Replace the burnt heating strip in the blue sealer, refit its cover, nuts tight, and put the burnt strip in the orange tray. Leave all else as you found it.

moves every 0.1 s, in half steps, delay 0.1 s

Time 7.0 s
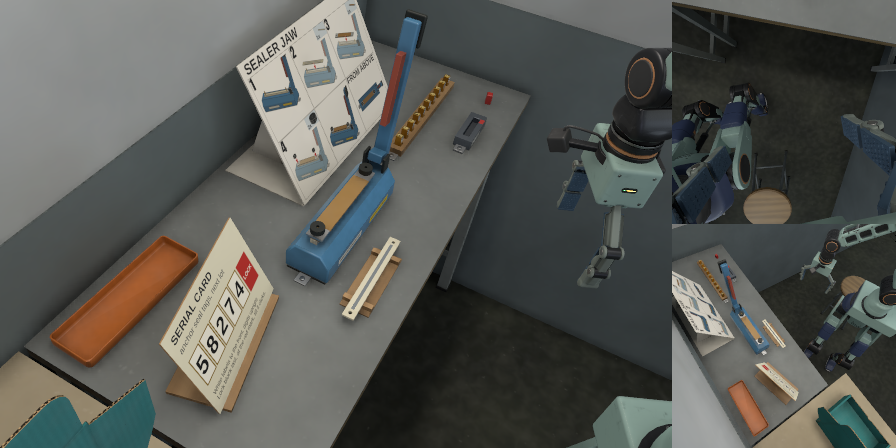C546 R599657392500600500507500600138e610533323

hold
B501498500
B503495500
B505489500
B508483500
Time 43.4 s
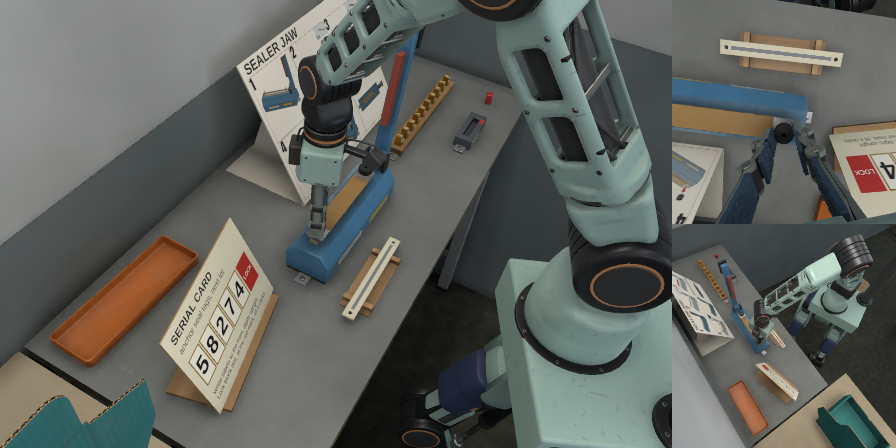C546 R507683423500600500490500400025e541548374

R500500500498400499500
R500502500500398500500
R500502500500398500490
R500502500498398499500
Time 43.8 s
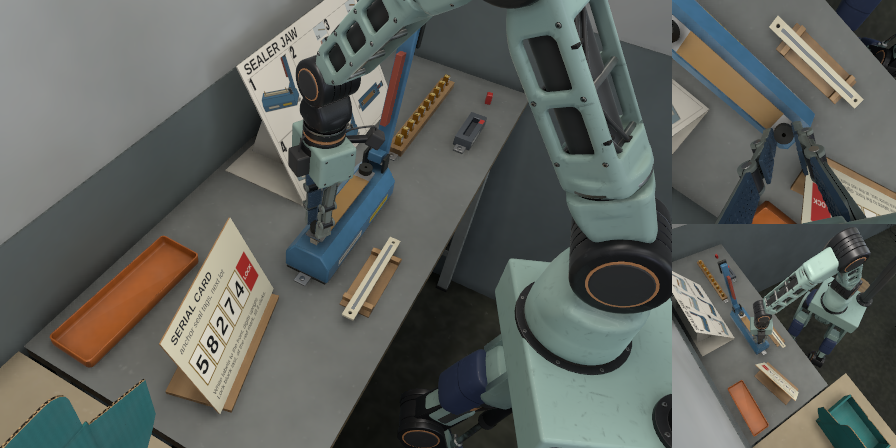C546 R507683422500600501557500418024e544547378

R500502500498398499500
R500502500498396499500
R500502500498398499500
R500502500498398499500e523500532
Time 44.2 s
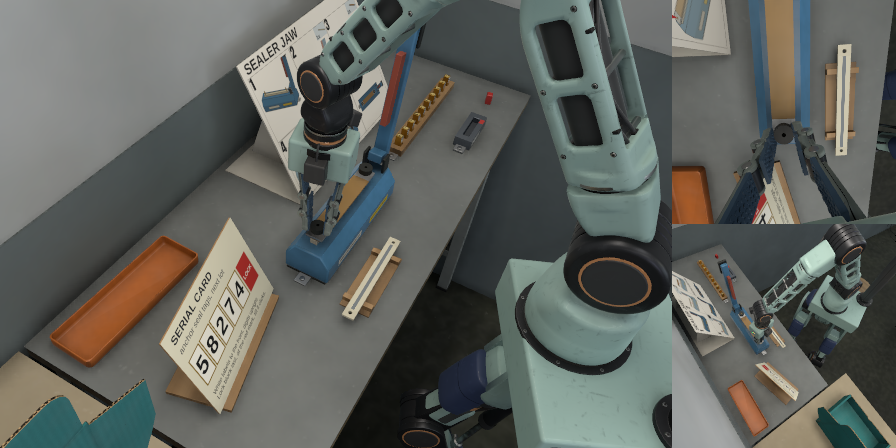C546 R507683422500600501598500482024e549546383

R500502500498398499500
R500502500498398499500
R500502500498396499500
R500502500498404499500
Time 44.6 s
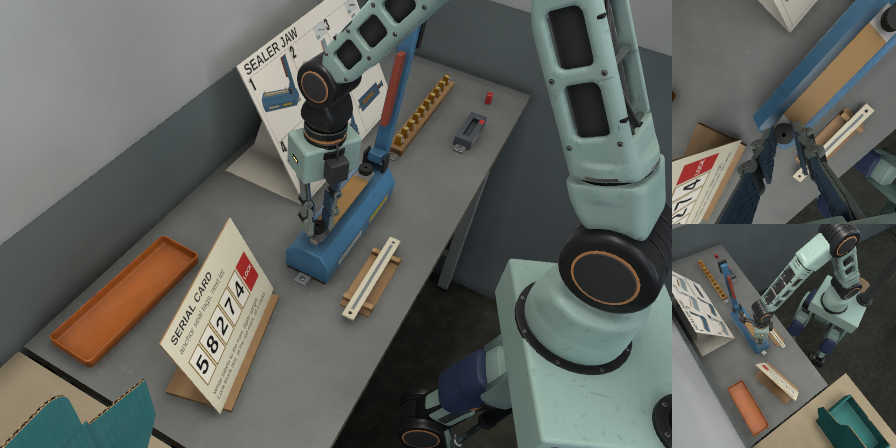C546 R507683423500600500583500556024e553546389

R500498500500442500500
R498496499500478500500
R498496499
R500498500
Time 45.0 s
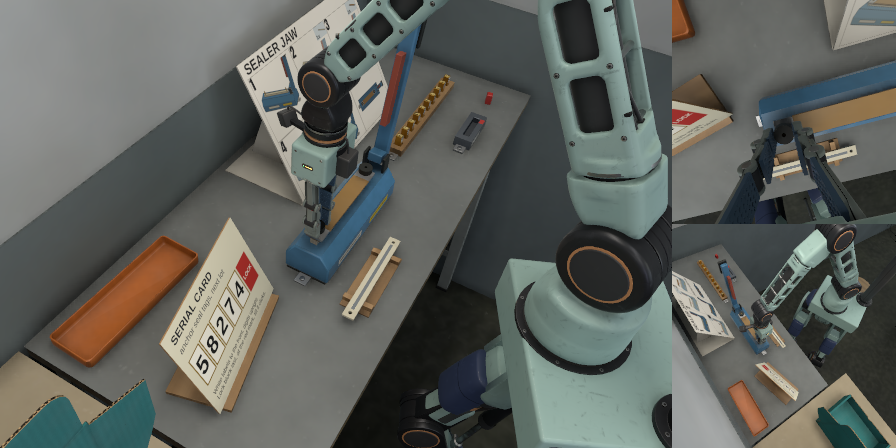C546 R507682422500600500549500587024e556546392

hold
hold
R500488500
R500478500
R499472502
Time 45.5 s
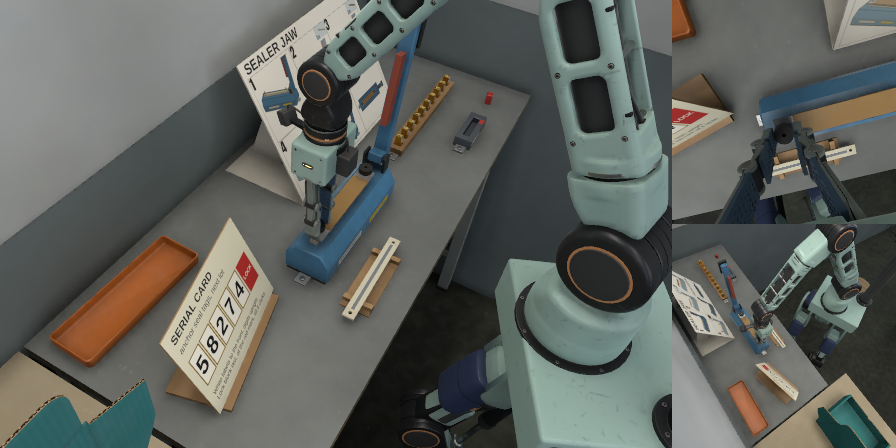C546 R507681422500600500549500587024e556545391

R493472505
R468480523
R444496541
R432522549
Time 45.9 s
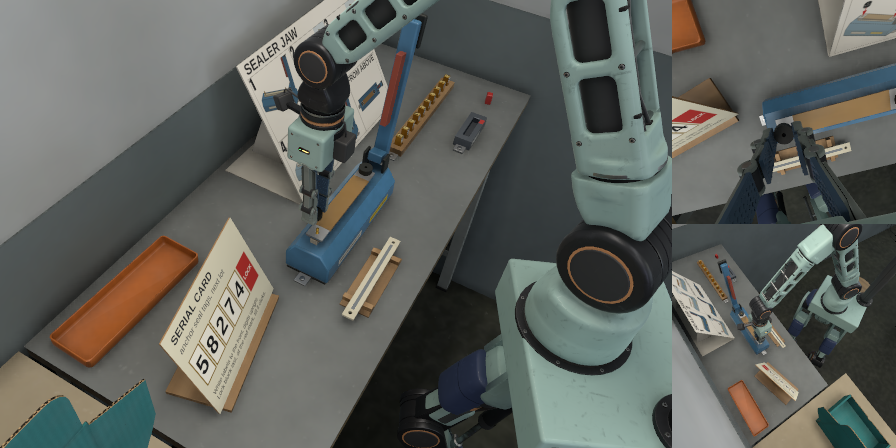C546 R504675424500600500549500587024e557544390

R436544546
R458572529
R484594512
R497594501
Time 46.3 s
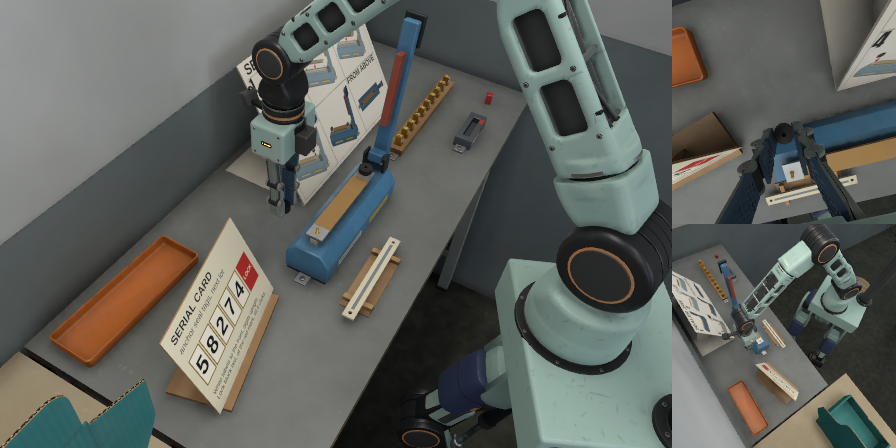C546 R492685433501600499549500587024e545555399

R501582498
R500556500
R500532500
R500518500
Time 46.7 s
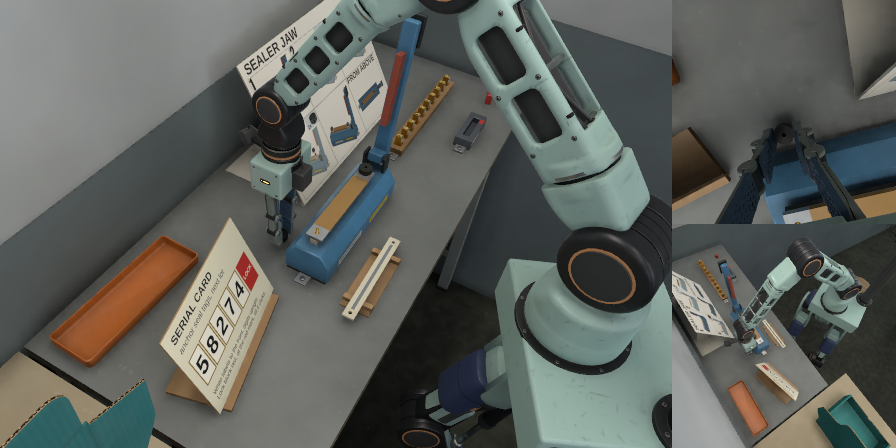C546 R491702433500600500549500587024e538564404

R501514498
hold
hold
R502502501500500500510
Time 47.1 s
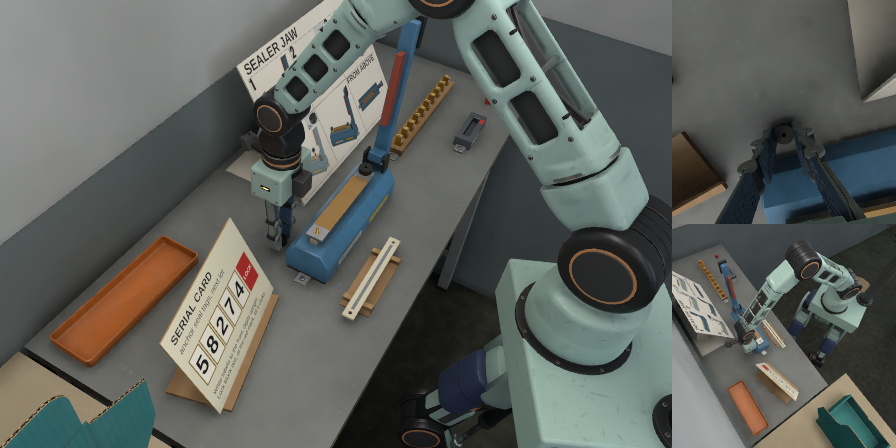C546 R491705433500600500549500587024e537565405

R502500501500500500514
R500498500
hold
hold
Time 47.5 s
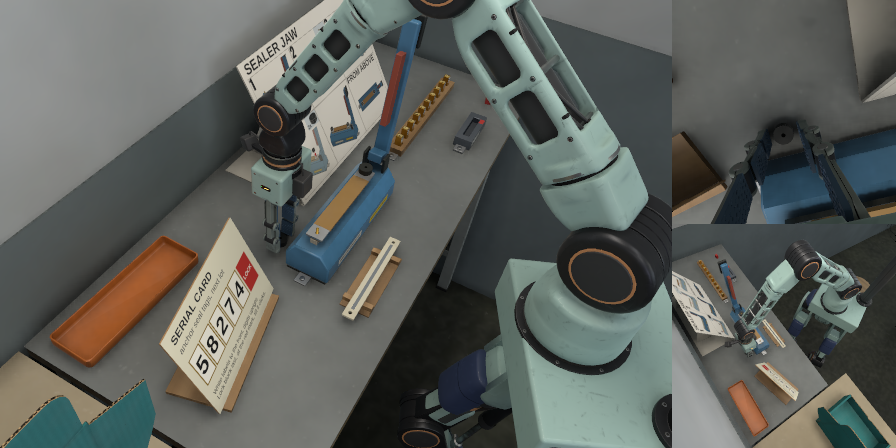C546 R491705434500600500549500587038e537565405

hold
hold
R500480500
R500458500
R500432500
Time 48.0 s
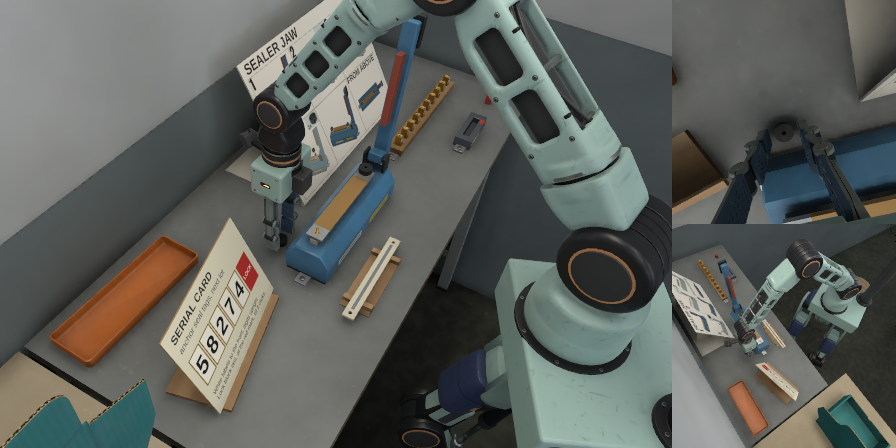C546 R491702433500600500549500587038e538564404

R502414501
R510406506
R522412513
R545440533
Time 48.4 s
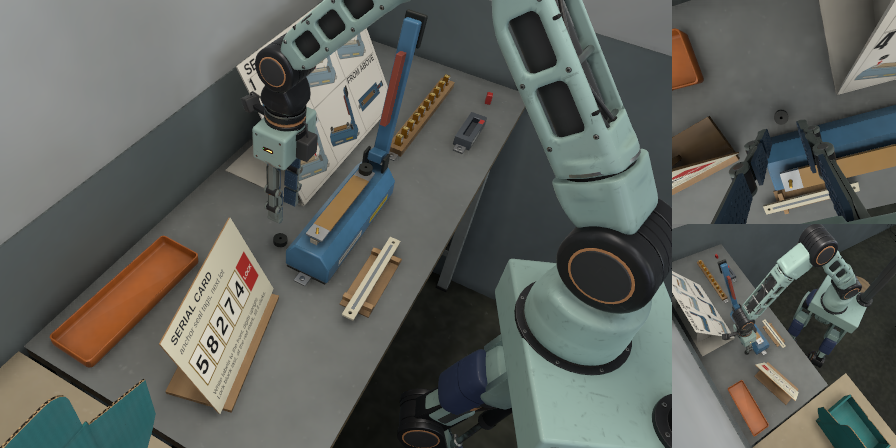C546 R493683434499600500549500587038e546555399

R569468552
R582488559e547490523
R583494560
R583496560
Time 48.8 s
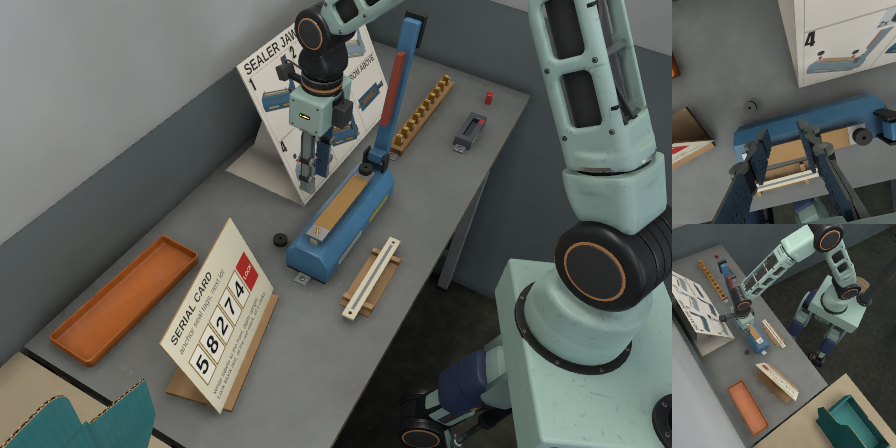C546 R507676446499600500549500587038e556549400

R583494560
R579496555
R570498550
R549508535
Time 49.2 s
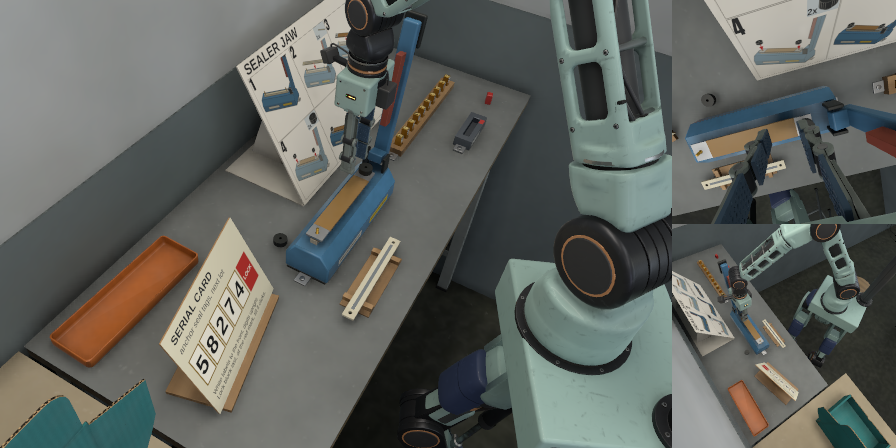C546 R525675459499600500549500587038e565548404

R526518520
R509514508
hold
hold
